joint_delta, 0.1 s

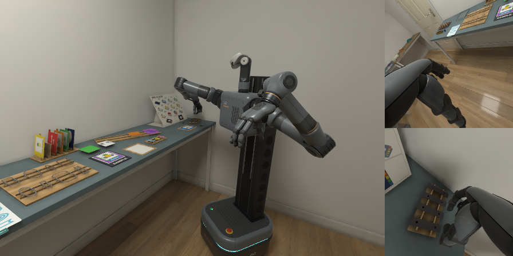R joints 100 52 117 101 -122 -41 27, 31 -687 886, 6 10 -99, -81 -58 -11, 18, tips 17 22 108, 26 68 109, 6 44 75, -13 40 67. L joints -17 66 56 130 83 -98 17, 386 468 1045, 0 0 -100, -100 0 0, 96, tips 17 13 122, 29 -106 123, 6 -107 125, -18 -107 121. Torso joints 541. Base. Camera 830 963 1257, -40 -88 -27, -91 41 3

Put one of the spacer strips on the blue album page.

R447504547482512554505499t500501500i500499500m500500500r500501499 B500500500
